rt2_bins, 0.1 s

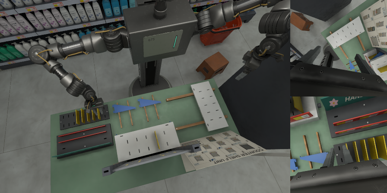R 337 -481 122, 37 0 -93, 0 -100 0, 26. L 381 380 428, 0 0 -100, 71 -70 0, 110. Base. Camera 667 -220 1109, -35 8 -93, 23 97 -1

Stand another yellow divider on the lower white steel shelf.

0 117 122 117 128 128 128 195 128 128 128 128 128 128 0 128 128 128
